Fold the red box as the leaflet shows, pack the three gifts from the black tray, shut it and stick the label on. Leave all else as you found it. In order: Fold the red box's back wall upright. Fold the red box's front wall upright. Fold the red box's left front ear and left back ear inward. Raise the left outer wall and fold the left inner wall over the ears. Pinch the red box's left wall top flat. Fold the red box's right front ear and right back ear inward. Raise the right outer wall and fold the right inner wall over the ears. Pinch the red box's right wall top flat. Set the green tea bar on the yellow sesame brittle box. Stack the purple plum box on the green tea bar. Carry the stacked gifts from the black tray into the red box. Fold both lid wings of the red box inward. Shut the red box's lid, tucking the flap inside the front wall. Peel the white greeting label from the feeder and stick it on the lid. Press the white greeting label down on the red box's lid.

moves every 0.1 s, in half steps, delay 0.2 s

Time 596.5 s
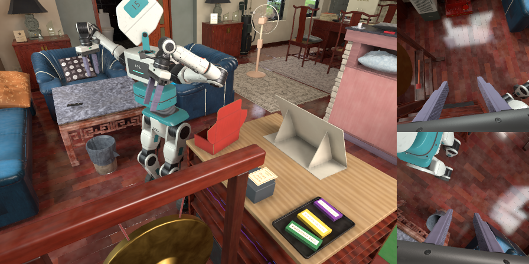C532 R337631627500600500450500414050e318579698 L446622496467593481450500587070e522603538

B515500518
B522501526
L501502498 B528501533
B534501540
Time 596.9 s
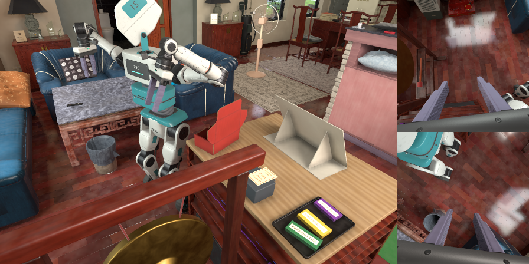C532 R335630617500600500454500411050e312579687 L450622492468593479446500584070e524603538

R499500497 B540501547
B545502553
B550503558
B554503563
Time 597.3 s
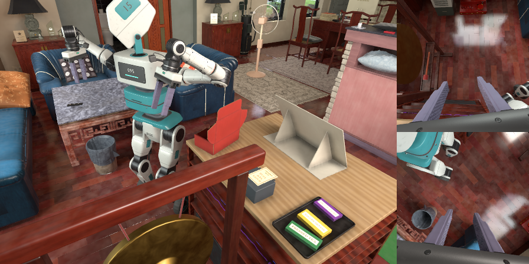C532 R329631589500600500467500405050e296579655 L461622482472593475434500575070e528603538

R501500498 L503500499 B558504568
B561504573
B564505576
B566505578
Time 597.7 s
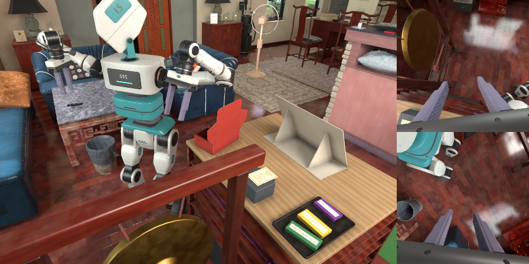C532 R328631547500600500488500401050e283579604 L480622470477593470420500560070e534603539

B567505579
B567505580
B568505581
R503500499 B568505580
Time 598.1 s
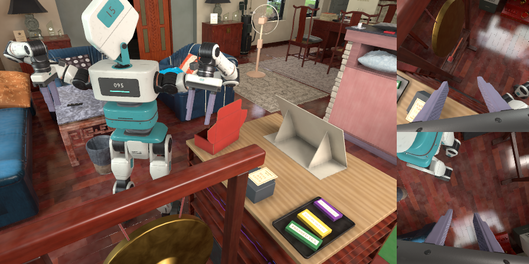C532 R341631493500600500516500401050e281579543 L508622461487593465407500536070e540603541

L503502499 B566505578
B564505576
B562504574
B559504570
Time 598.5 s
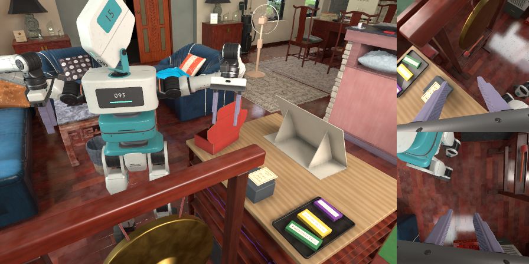C532 R364631450500600500539500408050e294579483 L535622460495593463401500512070e545603545

B555504565
L500500500 B551503560
B546502555
B541502549
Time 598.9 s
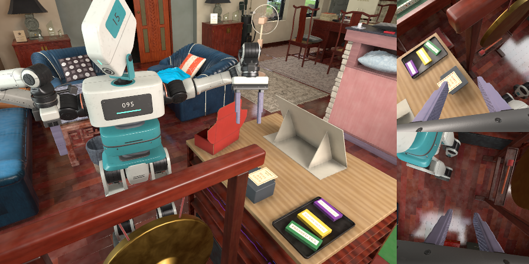C532 R388631423500600500555500416050e316579437 L553622462502593462400500494070e549603549

B536501542
R498498503 L499500502 B530501535
B523500528
L497498501 B517500520
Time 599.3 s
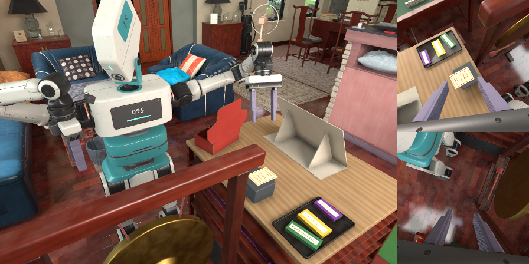C532 R408631405500600500566500425050e335579410 L567622467507593463402500481070e551603552

B510500512
R497500501 L499500497
L500500500
hold
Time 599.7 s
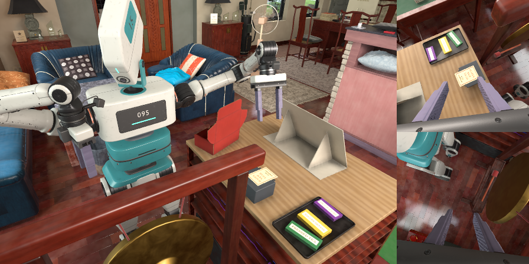C532 R414631401500600500569500427050e341579402 L571622468509593464403500477070e552603553

hold
hold
L500500500
hold
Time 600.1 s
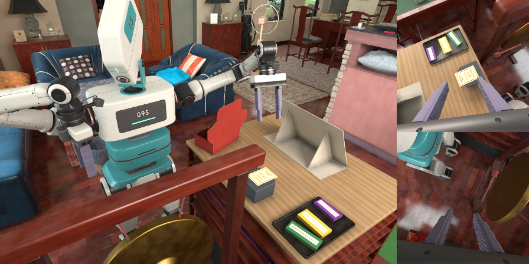C532 R414630401500600500569500427050e341579402 L571622468509593464403500477070e552603553

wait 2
B504500495
B517500483
B532499468
L502504489 B541498459
